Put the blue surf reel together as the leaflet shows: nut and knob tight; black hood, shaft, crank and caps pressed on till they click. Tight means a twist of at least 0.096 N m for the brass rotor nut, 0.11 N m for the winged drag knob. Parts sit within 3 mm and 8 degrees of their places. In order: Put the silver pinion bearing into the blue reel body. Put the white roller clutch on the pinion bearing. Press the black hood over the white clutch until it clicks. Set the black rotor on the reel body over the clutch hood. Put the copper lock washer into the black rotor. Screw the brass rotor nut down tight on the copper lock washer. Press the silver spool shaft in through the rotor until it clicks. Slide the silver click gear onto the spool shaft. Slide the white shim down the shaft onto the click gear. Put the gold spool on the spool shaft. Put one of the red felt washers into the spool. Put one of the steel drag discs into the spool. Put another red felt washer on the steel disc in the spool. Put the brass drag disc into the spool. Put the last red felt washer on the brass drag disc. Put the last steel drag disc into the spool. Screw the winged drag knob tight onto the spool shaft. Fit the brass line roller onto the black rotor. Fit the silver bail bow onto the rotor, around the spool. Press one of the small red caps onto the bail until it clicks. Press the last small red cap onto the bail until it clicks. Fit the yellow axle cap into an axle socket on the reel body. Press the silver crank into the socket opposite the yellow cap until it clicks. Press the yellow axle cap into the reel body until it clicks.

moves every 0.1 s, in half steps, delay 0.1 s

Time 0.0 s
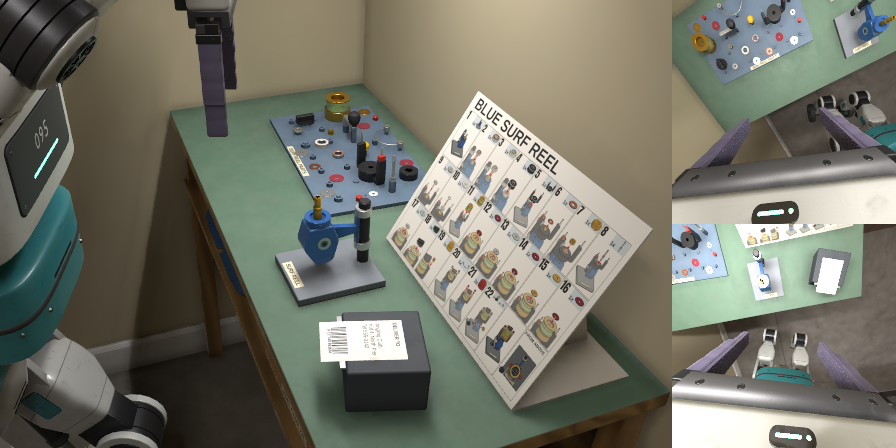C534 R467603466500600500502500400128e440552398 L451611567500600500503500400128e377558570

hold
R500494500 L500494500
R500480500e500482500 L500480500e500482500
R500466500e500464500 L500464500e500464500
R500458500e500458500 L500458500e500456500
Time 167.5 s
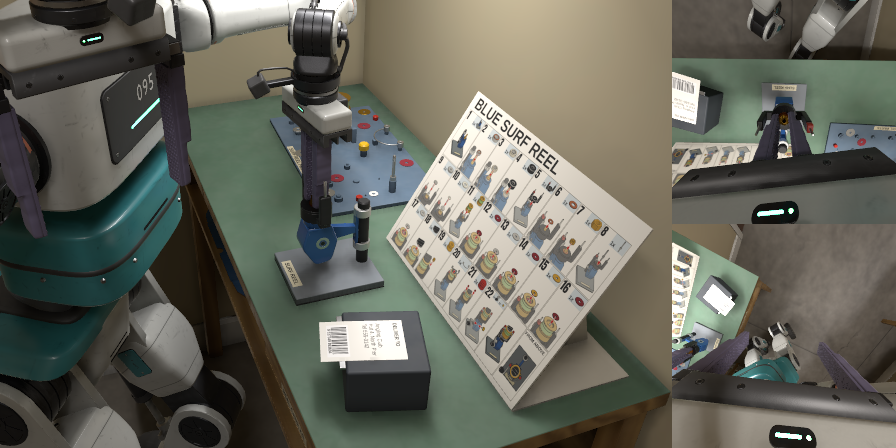C534 R451592392500600500422500438128e406560344 L497653490500600501454499589017e502598564

L502500500500512500500
L502500500500514502500
L502500500500526502500
L502500500500536500500
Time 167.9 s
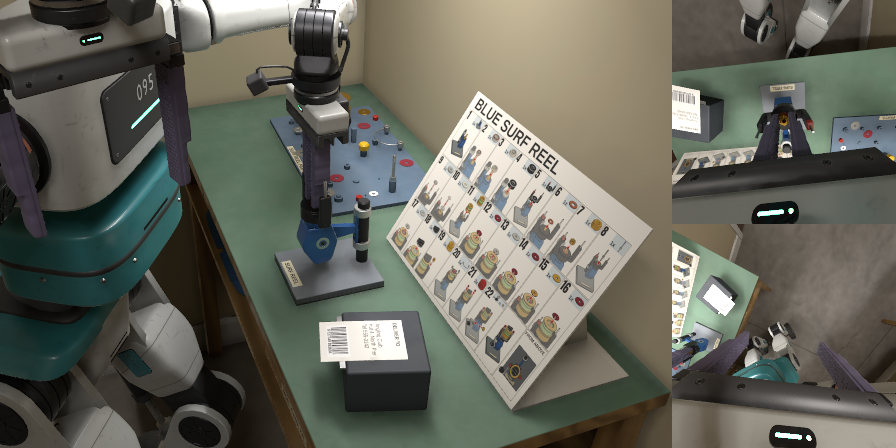C534 R451592392500600500422500438128e406560344 L497653490499600501468499595017e502598563

L502500500500540500500
L502500500500542500500e500496498
L502500500500542500500
L502500500500542500500
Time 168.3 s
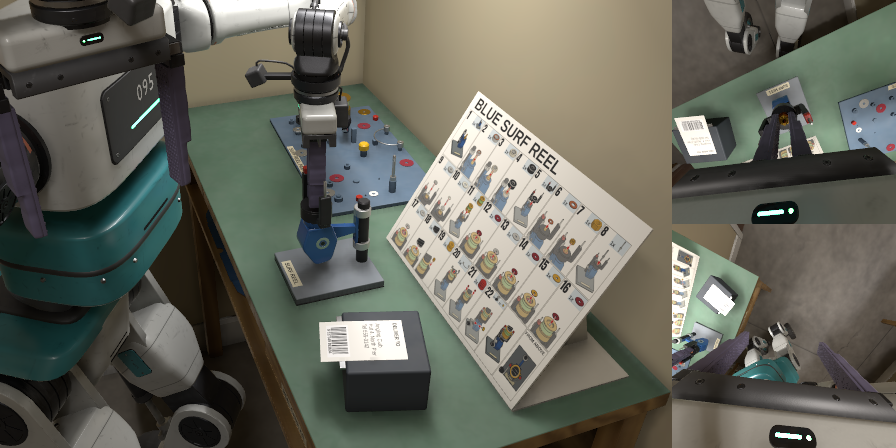C534 R451592392500600500422500438128e406560344 L497653490500600501499499600017e502598563

L502500500500542500500
L502500500500542500500
L502500500500542500500
L502500500500542500500
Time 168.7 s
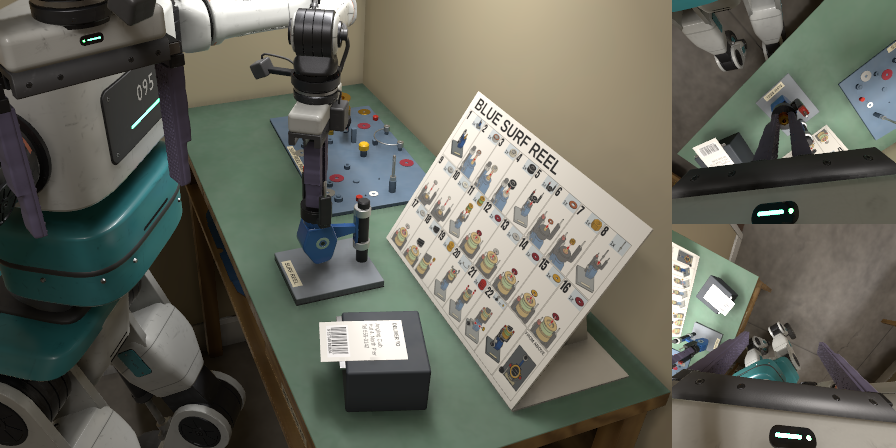C534 R451592392500600500422500438128e406560344 L497653490500600501528499596017e502599563

L502500500500542500500
L502500500500542502500
L502500500500542502500
L502500500500542500500
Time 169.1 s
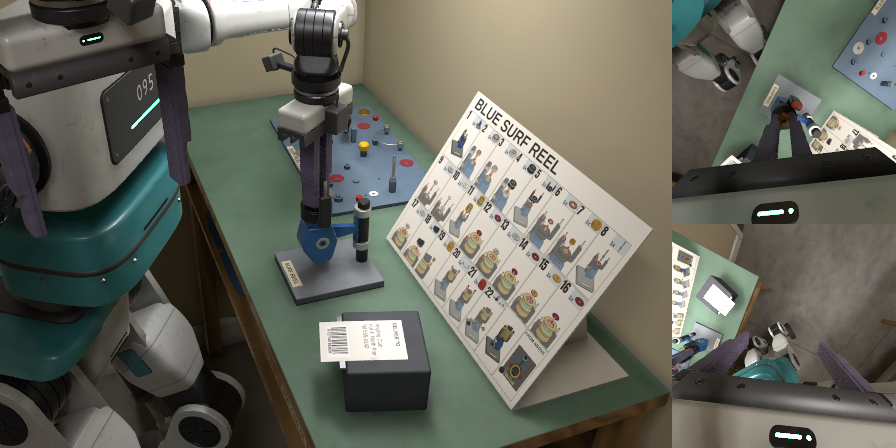C534 R451592392500600500422500438128e406560344 L497653490499600501560500580017e502600563

L502500500500542500500e500496500
L502500500500540500500
L500500500500496500500
hold
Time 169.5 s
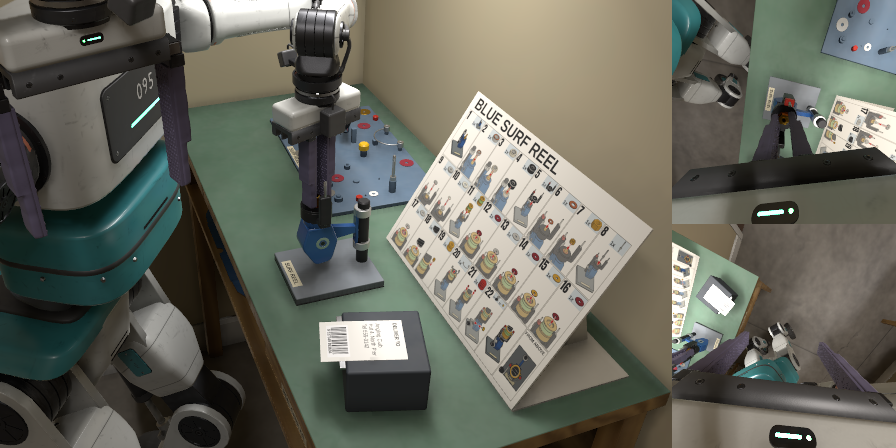C534 R451592392500600500422500438128e406560344 L497653490499600501576500566018e502600563

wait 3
L500500500500500500510
L500500500500500500508
hold
hold
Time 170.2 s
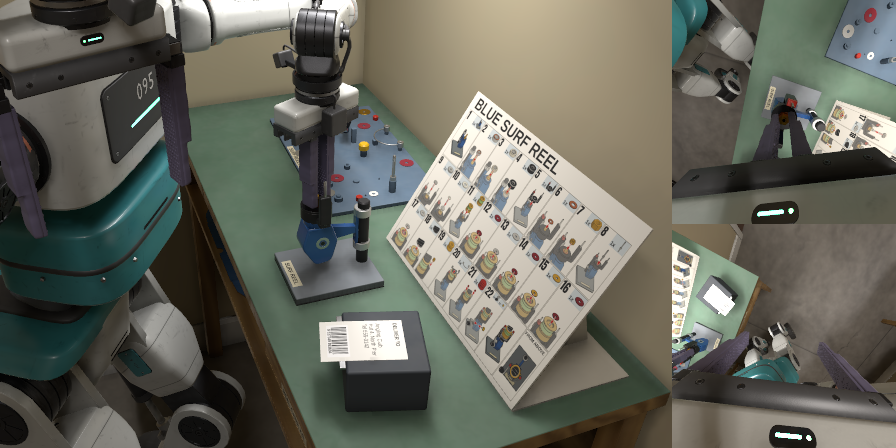C534 R452592392500600500422500438128e406560344 L497653490499600501570500571027e502600563

L500498500
L500480500
L500460500e500470500
L500448502500496500500e498452498
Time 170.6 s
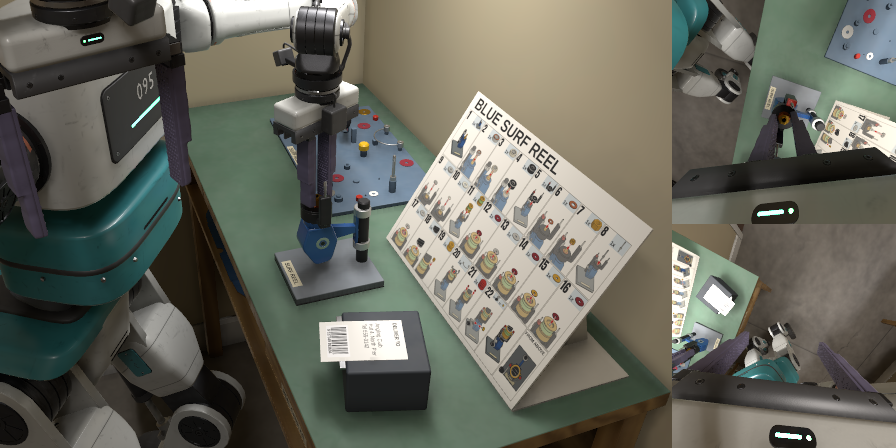C534 R452592392500600500422500438128e406560344 L497652490499600501570500571025e502599563

L503444507500490500500e494456503
L513460524500478500500
L525484544500466500500
L537504566500452500500
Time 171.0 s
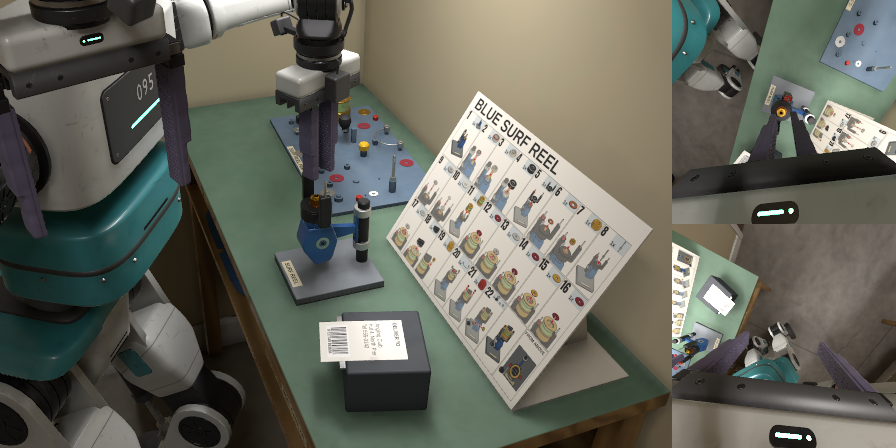C534 R451592392500600500422500438128e406560344 L498641492500600501563500577025e500591565

L547516583502440500493
L550524588502434500500
L550530590500432498500
L550534590500432498500
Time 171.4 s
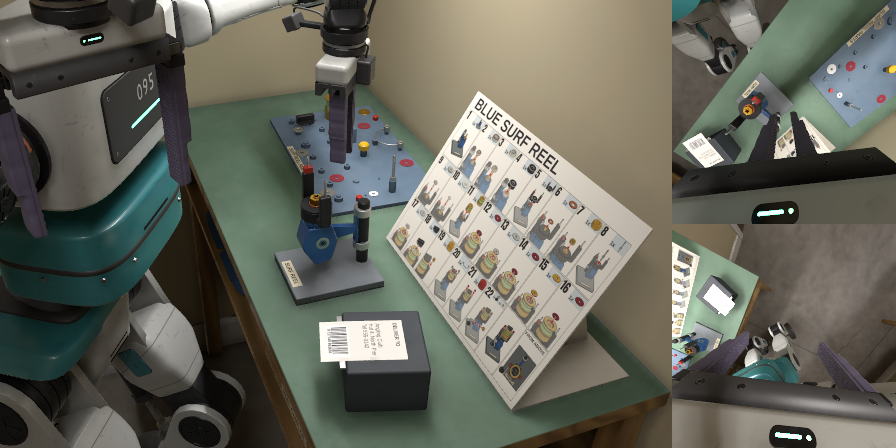C534 R452592392500600500422500438128e406560344 L508644509499600500524500597025e491594580

L550534588502432498500
L549536586502434500500e452506538
L549540586502434500500
L549540584502434498500
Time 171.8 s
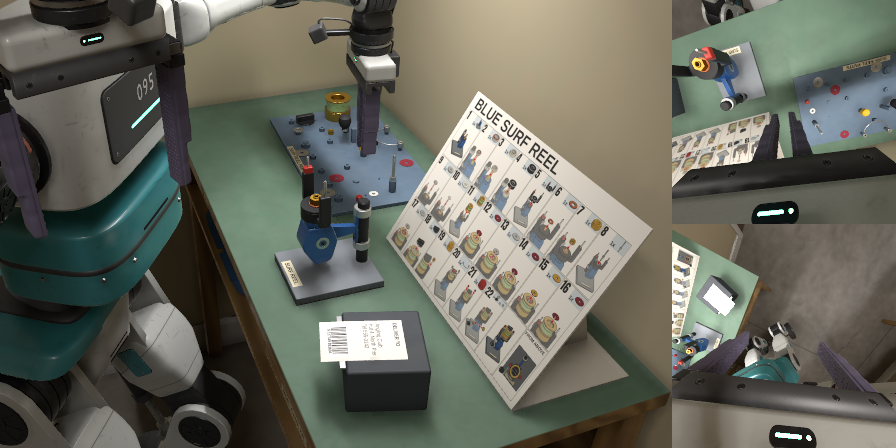C534 R452592392500600500422500438128e406560344 L520653532499600500466500594018e477598593

L546540581502436498500
L540538568502444498500
L531534553500456498500
L524526538500468498500
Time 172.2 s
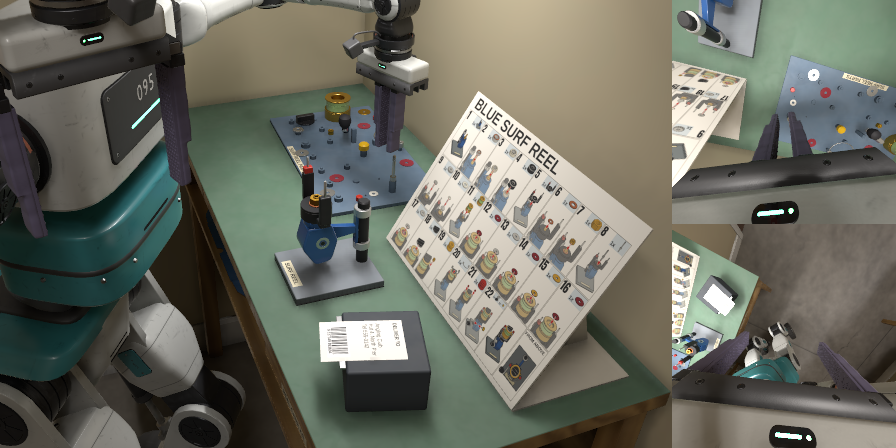C534 R452592392500600500422500438128e406560344 L530661548500600500427500569018e472600596

L515520524502478500500
L506510511502490500500
hold
L500500500500500498500
